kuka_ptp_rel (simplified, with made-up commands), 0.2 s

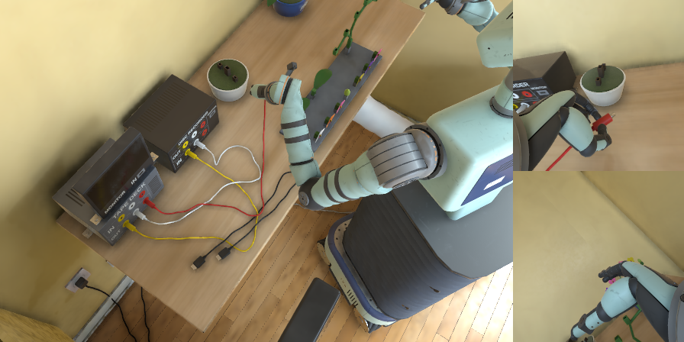R joints 23 40 -7 121 -102 27 -132, 489 -127 325, 7 99 12, 98 -9 19, 81, tips 13 -10 103, 18 89 104, 3 90 105. L joints 20 22 6 113 44 -107 106, 525 313 78, 34 -41 -85, -58 -80 15, 4, tips 15 -27 90, 15 -49 92, 5 -37 53. Torso joints 243. Base. Camera -211 701 1182, 41 -20 -89, -44 -90 0

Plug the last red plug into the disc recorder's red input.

L: PTP_REL {A1 -0.59, A2 -1.56, A3 2.65, A4 2.99, A5 -3.11, A6 -6.08, A7 5.81}
L: GRIP(0.0)
L: SET_thumb({thumb_x -0.3, thumb_y -1.9, thumb_z -1.8})
L: SET_index({index_x 0.0, index_y 1.0, index_z -0.9})
